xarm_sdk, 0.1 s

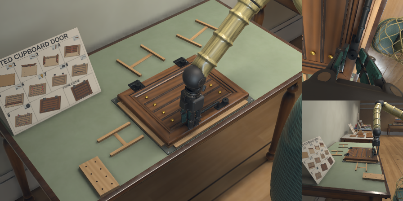R 564 95 64, 0 0 -100, -100 4 0, 32. Base. Camera -282 962 1361, 56 -44 -70, -61 -79 1
arm.set_servo_cartesian([564.1, 95.2, 63.7, 179.9, -0.2, -92.5])
arm.set_gripper_position(240)
base.move(0.0, 0.0, 0.0)

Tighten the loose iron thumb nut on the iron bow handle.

arm.set_servo_cartesian([564.1, 96.5, 62.6, 179.9, -0.1, -71.0])
arm.set_gripper_position(300)
